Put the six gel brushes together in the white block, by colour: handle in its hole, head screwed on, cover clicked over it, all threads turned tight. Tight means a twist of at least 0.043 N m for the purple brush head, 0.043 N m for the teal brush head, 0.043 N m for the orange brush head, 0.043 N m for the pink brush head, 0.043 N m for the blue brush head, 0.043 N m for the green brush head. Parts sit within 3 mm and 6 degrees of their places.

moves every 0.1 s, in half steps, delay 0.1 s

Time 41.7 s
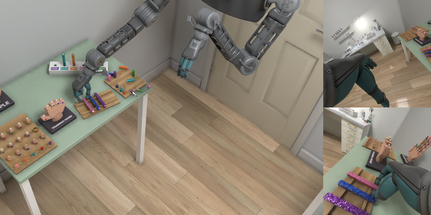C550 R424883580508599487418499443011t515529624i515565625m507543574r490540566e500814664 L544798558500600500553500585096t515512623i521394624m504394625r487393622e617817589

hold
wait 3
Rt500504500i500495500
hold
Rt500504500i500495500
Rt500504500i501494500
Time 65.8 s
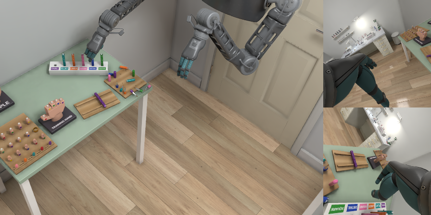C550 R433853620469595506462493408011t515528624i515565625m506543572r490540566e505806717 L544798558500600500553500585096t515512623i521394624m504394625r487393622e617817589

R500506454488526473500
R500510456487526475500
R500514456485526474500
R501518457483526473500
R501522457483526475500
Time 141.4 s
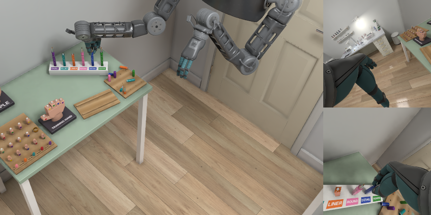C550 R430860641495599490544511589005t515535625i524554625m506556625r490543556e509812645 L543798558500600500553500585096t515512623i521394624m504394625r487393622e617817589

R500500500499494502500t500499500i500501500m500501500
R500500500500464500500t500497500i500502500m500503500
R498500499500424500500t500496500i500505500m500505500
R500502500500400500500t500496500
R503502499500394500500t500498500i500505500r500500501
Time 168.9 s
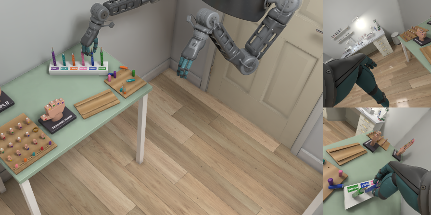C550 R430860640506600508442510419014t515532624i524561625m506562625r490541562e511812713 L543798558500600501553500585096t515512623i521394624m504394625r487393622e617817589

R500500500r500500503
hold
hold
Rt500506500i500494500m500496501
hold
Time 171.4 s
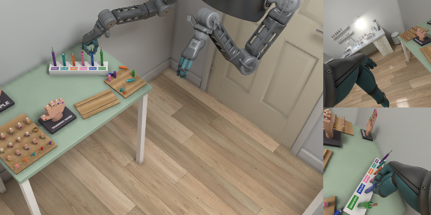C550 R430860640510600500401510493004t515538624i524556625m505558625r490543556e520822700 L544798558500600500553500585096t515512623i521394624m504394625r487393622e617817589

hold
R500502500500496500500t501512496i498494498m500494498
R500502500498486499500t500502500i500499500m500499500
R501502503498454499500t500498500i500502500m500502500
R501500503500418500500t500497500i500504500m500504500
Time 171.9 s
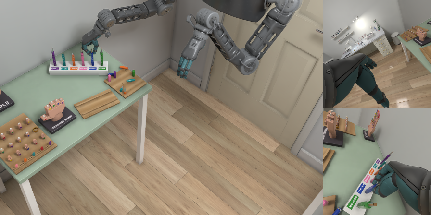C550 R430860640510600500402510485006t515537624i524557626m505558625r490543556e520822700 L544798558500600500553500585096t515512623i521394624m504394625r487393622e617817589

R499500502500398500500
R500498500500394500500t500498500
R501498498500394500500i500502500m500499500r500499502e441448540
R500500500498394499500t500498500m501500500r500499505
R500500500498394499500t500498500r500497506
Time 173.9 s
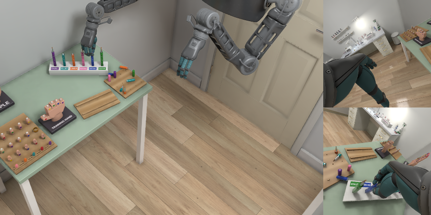C550 R430860640505600508455510411007t514536624i524557625m506559625r490540562e504807716 L544798558500600500553500585096t515512623i521394624m504394625r487393622e617817589

R498500499500594500500t503508498m500495498r500500497e552548466
R498498499500596500500t503507498i499497499r500501497
R499498502500596500500t504508498i499497499
R499500502500594500500t504509497m499494497r500501498
R497500501500594500500t505507499i500499500m499494498r500501498
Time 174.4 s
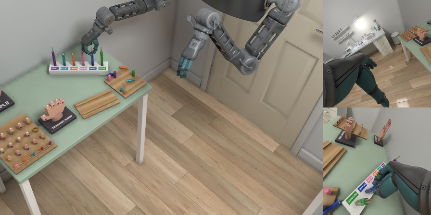C550 R430860640510599501404510475006t513536624i523556625m507559625r490541558e517818707 L544798558500600500553500585096t515512623i521394624m504394625r487393622e617817589

R497498501502568501500t504506499
R499498502502532501500r500501499
Rm500495498
R499500502t503506498
Rt504508497m500494497
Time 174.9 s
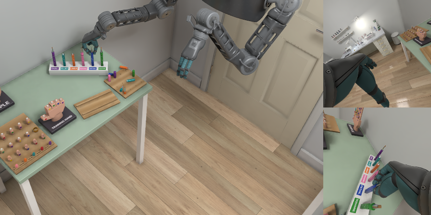C550 R430860640510599497401510514006t514536624i524556625m506559625r490543556e521823695 L543798558500600500553500585096t515512623i521394624m504394625r487393622e617817589

R500500500500498500500t502504499m500497499
R500500500500496500500t500501500i500499500m500499500
R500500500500478500500t500498500i500502500m500502500
R500500500500448500500t500496500i500504500m500504500
R501500503500424500500t500497500
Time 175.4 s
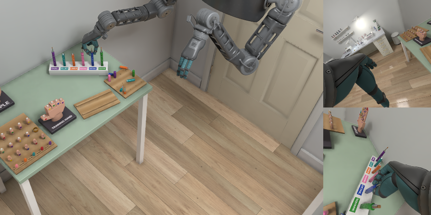C550 R430860640510599498401510502009t514535624i524557625m507560626r490543556e520823697 L543798558500600500553500585096t515512623i521394624m504394625r487393622e617817589

R501500503500414500500
R500500500500412500500i500502500m499500500r500499502
R499498497500412500500
R498498499497428501500t501500500r500499503
R499498502497460501500i500501500r500499505
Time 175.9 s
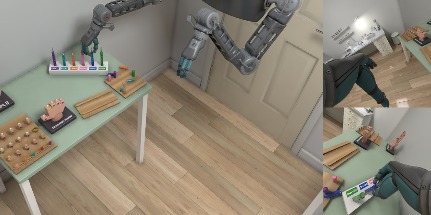C550 R430860640507600507426510434015t514532624i524561625m506562625r490542558e513814713 L543798558500600500553500585096t515512623i521394624m504394625r487393622e617817589

Rm501500500r500499505
Rr500499505
Rt500499500r500500504
R500500500t500505500i500496500m500495500r500500503
hold
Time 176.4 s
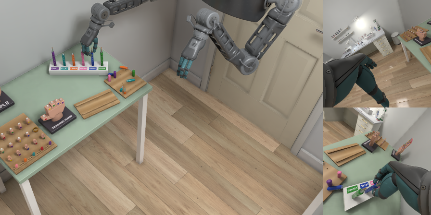C550 R430860640506600506433509426015t515532624i524561625m507562625r490540565e510811715 L543798558500600500553500585096t515512623i521394624m504394625r487393622e617817589

Rm500494500
Rt501502499i499500500m500498499
Rt501511496i499496498m499495497r500500498
Rt502519492i498492497m499492495r500500497
R500500500500510500500t502521491i498490496m499490495
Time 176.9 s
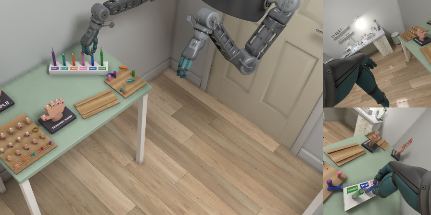C550 R430860640506600506433509426007t515536624i524558625m506557625r490541565e510811715 L543798558500600500553500585096t515512623i521394624m504394625r487393622e617817589

R498500499500534500500r500500497
R498500499500554500500t502518493i498490496r500500497
R501500498500562500500
R500500500502560501500t504518493r500500497
R500500500502558501500
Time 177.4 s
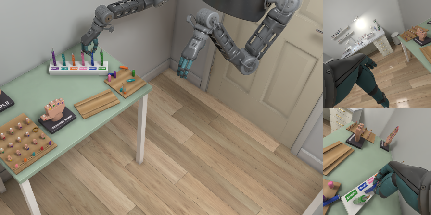C550 R430860640508600503411509456004t512538623i523557624m506558625r490541561e515816711 L543798558500600500553500585096t515512623i521394624m504394625r487393622e617817589

R500500500500554500500t506518493i498492497r500501497
R500500500500548500500
R500500500501542498500t508518493m500489495r500501498
R499500502501536498500
R500500500500534500500t509518493r500501499e500508474
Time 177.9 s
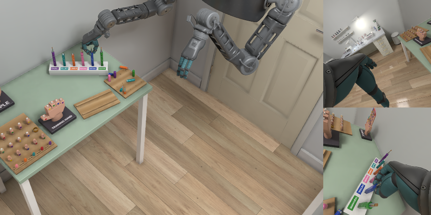C550 R430860640509600499400509498004t510538623i523556624m506558625r490542557e520822700 L543798558500600500553500585096t515512623i521394624m504394625r487393622e617817589

R500500500502530501500
R500500500500524500500t511518493m499488494r499501499
hold
R501500503501504498500
Rt512519493i499494498m500487494
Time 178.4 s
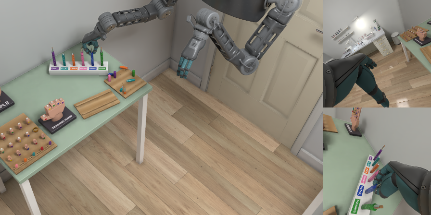C550 R430860640509600497402509517004t510538623i523555624m505559625r489543556e520824695 L544798558500600500553500585096t515512623i521394624m504394625r487393622e617817589

hold
Rt510514495i499496498m500490495
R500500500500498500500t503505499i499498500m499497499
R500500500498488499500t499499500i499501500m499501500
R499500502498460499500t499497500i499503500m499503500
R499502502500432500500
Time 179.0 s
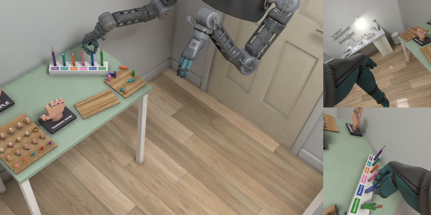C550 R430860640509600498401510513005t510537623i524556624m505560625r489543556e520823696 L543798558500600500553500585096t515512623i521394624m504394625r487393622e617817589

R501500503500416500500
R500500500500412500500
R500500500498412499500
R499498497498418499500
R498498499498448499500
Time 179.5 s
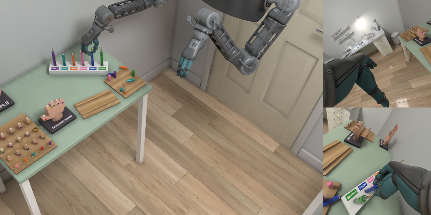C550 R430860640508600505416510447010t510535623i523559624m505562625r489543556e514815712 L544798558500600501553500585096t515512623i521394624m504394625r487393622e617817589

R500500500500480500500i500498500
R503502499500496500500t500499500i500499500r500500501
hold
hold
Rt505502501i501499501m501495500r501497510
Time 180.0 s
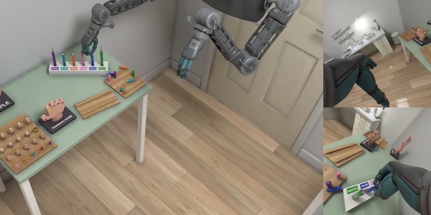C550 R430860640507600507431509428011t510534623i523558624m505562625r489543557e510811715 L544798558500600500553500585096t515512623i521394624m504394625r487393622e617817589

hold
Ri501498501m501495500
Rt502503499i499500500m500499499r500500502
Rt502512496i499496498m500496497r500501498
Rt502520492i498493496m500492495r500500497
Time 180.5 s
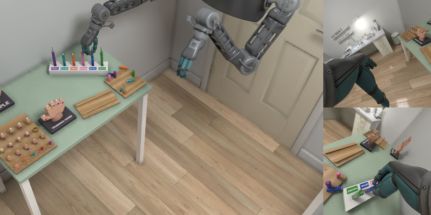C550 R430860640507600506431509429008t514534624i524557625m506559626r490540566e510811715 L543798558500600500553500585096t515512623i521394624m504394625r487393622e617817589

R500500500500504500500t502520492i498491496m500490495r500500497
R500498500500524500500i498491497r500500497
R500500500500548500500m499489495r500500497
R501500498500560500500t502518493r500500497
R500500500500562500500r500500497
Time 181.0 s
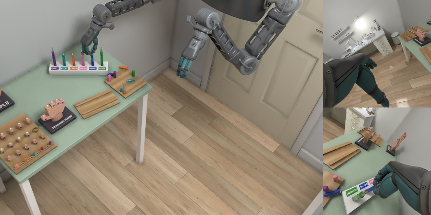C550 R430860640508600505420509441005t512537623i523555624m506559625r490540562e513814713 L543798558500600500553500585096t515512623i521394624m504394625r487393622e617817589

R499500502500558500500
R499500502502554501500t506518493i499494498r500501497
R500500500502550501500
R500498500500546500500
R500498500500540500500t509518494i499496498r500501499
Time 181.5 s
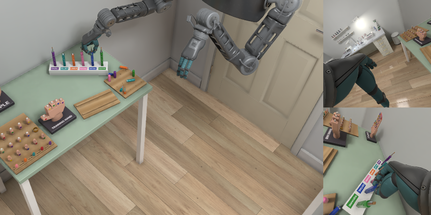C550 R430860640509600500401509487003t509538622i523553624m506559625r490541557e519821703 L543798558500600500553500585096t515512623i521394624m504394625r487393622e617817589

R499498502502534501500
R499498502503530499500
R499500502500528500500t510517493m500487494r500501499
R499500502500518500500
Rt512516494
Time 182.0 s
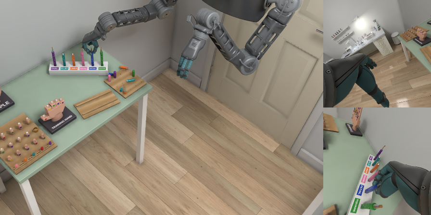C550 R430860640509600497402509518002t508540622i524553624m506560625r490542556e520824695 L543798558500600500553500585096t515512623i521394624m504394625r487393622e617817589

hold
hold
R500498500500502500500t506509497i499498499m499493497
Rt499500500i500499500m500499500
Rt500498500i500502500m500502500
R499494502t501496500i500505500m500504500
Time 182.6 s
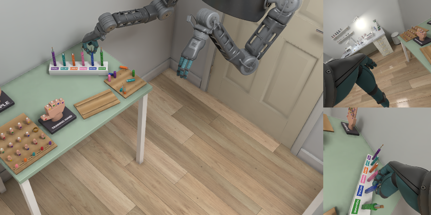C550 R430860640509600497403509521003t507539622i524553624m507561626r490543556e521824694 L544798558500600500553500585096t515512623i521394624m504394625r487393622e617817589

R499478502t501497500
R500460500500498500500
R502438496500496500500t501498500i500503500m500500499r500500501
R508428491500494500500t504497501i500504501m500499500r500499505
R527440473500482500500t505496502i500505502r500497506e488494508
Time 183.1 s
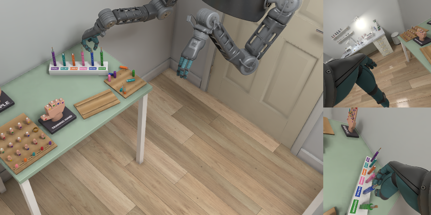C550 R430852640509600497403509520012t508535622i524558624m507565625r490543556e519823694 L543798558500600500553500585096t515512623i521394624m504394625r487393622e617817589

R546462455501470503500t505497501m499499500r500497507
R558480447501464503500t504498501i500502501r500499505
R559490445499462502500i500501500r500500504
R559496445499462502500
R559502445498462504500
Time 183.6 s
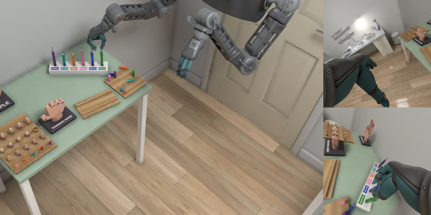C550 R441843630507600500400507496018t514530624i524563625m506564625r490540564e519823696 L544798558500600500553500585096t515512623i521394624m504394625r487393622e617817589

R560508443498464504500r500500501
R560512443498464504500
R557518444498462504500
R559526445499462502500e505498513
R559534445497462501500e503498512
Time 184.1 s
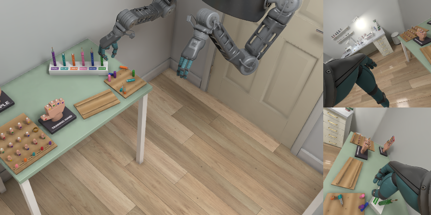C550 R457845615503600501407503463018t515530624i524563625m506564625r490540566e523823699 L543798558500600500553500585096t515512623i521394624m504394625r487393622e617817589

R557544444497464503500e507500510
R556560448497464503500
R553574453497466501500
R543580462497474501500
R530580472497480501500
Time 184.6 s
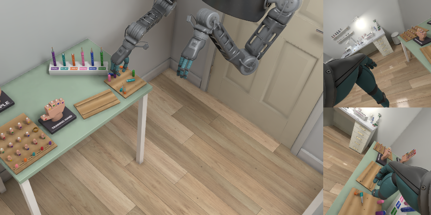C550 R471858602501600500424501435018t515530624i524563625m506564625r490540566e524823701 L544798558500600500553500585096t515512623i521394624m504394625r487393622e617817589

R519566482497488501500
R510548491500494500500
R503524497500498500500
R500508500
hold
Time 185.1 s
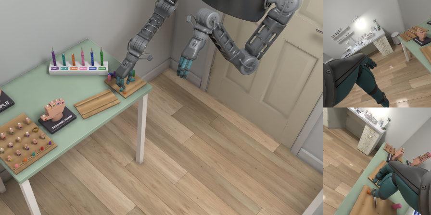C550 R476873597500600499431500428018t515530624i524563625m506564625r490540566e527824700 L543798558500600500553500585096t515512623i521394624m504394625r487393622e617817589

hold
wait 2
R500498500
R498498499
hold
hold
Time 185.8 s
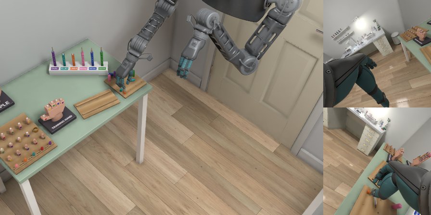C550 R476873597500600499431499428018t515530624i524563625m506564625r490540566e527824700 L543798558500600500553500585096t515512623i521394624m504394625r487393622e617817589

hold
R499518502500498500500
R499536502
R502546501
R503544499
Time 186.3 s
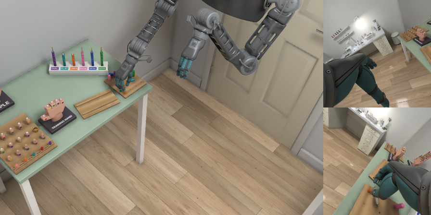C550 R475877597500600499432499427018t515530624i524563625m506564625r490540566e527824700 L543798558500600500553500585096t515512623i521394624m504394625r487393622e617817589

R500536500
R499528502
R500518500
R501512498
hold
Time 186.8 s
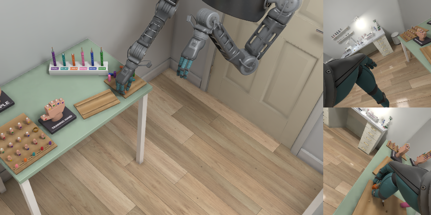C550 R476885597500600499432499427018t515530624i524563625m506564625r490540566e528825699 L543798558500600500553500585096t515512623i521394624m504394625r487393622e617817589

hold
R499500502
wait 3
Rt500505500i500495500m500495500
hold
Ri500495500m500495500
Rt500504500i500495500m500495500
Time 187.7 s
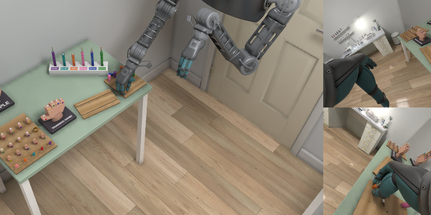C550 R476885597500600499432499427012t515533624i524560625m506560625r490540566e528825699 L543798558500600500553500585096t515512623i521394624m504394625r487393622e617817589

Rt500504500i500495500m500495500
Rt501500500i500494500m500499500
Rt501506498i499498499m500498499r500500499
Rt502512496i498496498m500496497r500500497
Rt502516495i498496497m500494497
